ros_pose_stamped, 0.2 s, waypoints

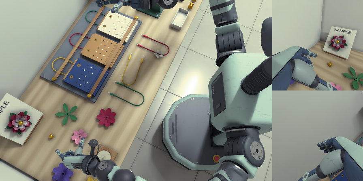R 550 -213 361, 79 60 9, 60 -73 -32, 81, tips 13 -10 103, 18 89 104, 3 90 105, -11 90 102. L 679 208 103, 36 -69 -62, -89 -46 -1, 61, tips 13 11 103, 13 -89 104, 5 -37 63, -8 -34 56. Base. Camera 434 296 945, 1 -35 -94, -100 -3 0
right_pose: {position: {x: 0.5496, y: -0.2126, z: 0.3610}, orientation: {x: -0.665, y: -0.109, z: -0.652, w: 0.348}}
right_gripper: {position: 0.0806}
right_thumb: {thumb_x: 0.0125, thumb_y: -0.0103, thumb_z: 0.1033}
right_index: {index_x: 0.0178, index_y: 0.0890, index_z: 0.1043}
right_middle: {middle_x: 0.0033, middle_y: 0.0896, middle_z: 0.1053}
right_ring: {ring_x: -0.0106, ring_y: 0.0899, ring_z: 0.1022}
left_pose: {position: {x: 0.6786, y: 0.2077, z: 0.1027}, orientation: {x: 0.769, y: -0.470, z: 0.372, w: 0.223}}
left_gripper: {position: 0.0608}
left_thumb: {thumb_x: 0.0127, thumb_y: 0.0106, thumb_z: 0.1032}
left_index: {index_x: 0.0129, index_y: -0.0888, index_z: 0.1039}
left_middle: {middle_x: 0.0050, middle_y: -0.0367, middle_z: 0.0628}
left_ring: {ring_x: -0.0084, ring_y: -0.0340, ring_z: 0.0558}
base: {forward: 0.0000, left: 0.0000, turn_left: 0.000}

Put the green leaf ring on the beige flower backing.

right_pose: {position: {x: 0.5494, y: -0.2129, z: 0.3612}, orientation: {x: -0.665, y: -0.109, z: -0.652, w: 0.348}}
left_pose: {position: {x: 0.7001, y: 0.1677, z: 0.0704}, orientation: {x: 0.772, y: -0.487, z: 0.349, w: 0.211}}
left_gripper: {position: 0.0607}
left_thumb: {thumb_x: 0.0126, thumb_y: 0.0103, thumb_z: 0.1033}
left_index: {index_x: 0.0135, index_y: -0.0890, index_z: 0.1043}
left_ring: {ring_x: -0.0086, ring_y: -0.0336, ring_z: 0.0564}
